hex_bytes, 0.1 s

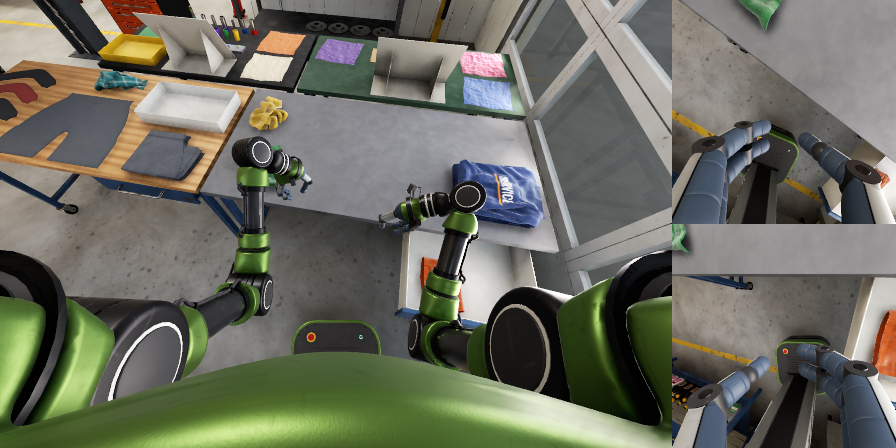R 168 645 331, -34 94 9, 94 34 0, 30, tips 0 -24 146, 12 23 147, -12 23 147. L -133 645 461, 0 100 9, 94 -4 34, 30, tips 0 24 146, 12 -23 147, -12 -23 147. Base. Head 0 62. Camera 1667, 0 88 47, 100 0 0

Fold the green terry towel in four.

800800800800800800C36800800800800800800800800800800800800800800800C2E80080080080080080080080080080F83D808800800
